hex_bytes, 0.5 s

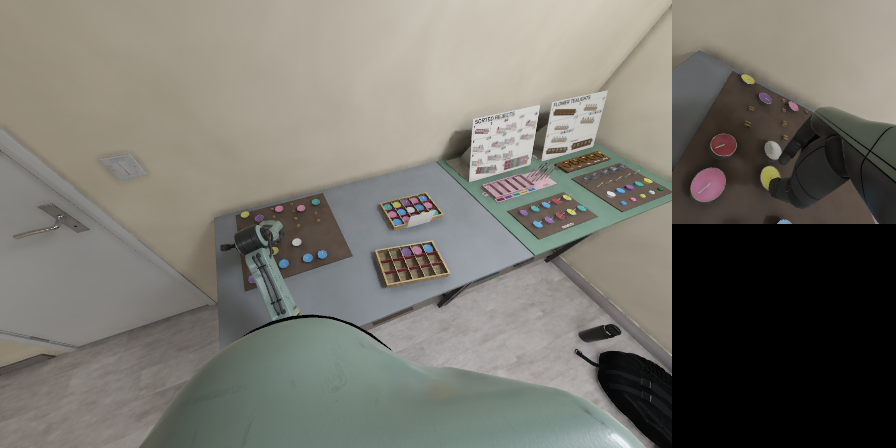R -246 729 465, 0 100 2, 0 -2 100, 12, tips 19 34 149, 21 77 150, 8 53 90, -13 48 80. Base. Head -20 52. Camera 1635, 0 79 62, 100 0 0

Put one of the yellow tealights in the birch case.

7FD7E98C1800800800E63800800800800800800800800800800800800800800800800800
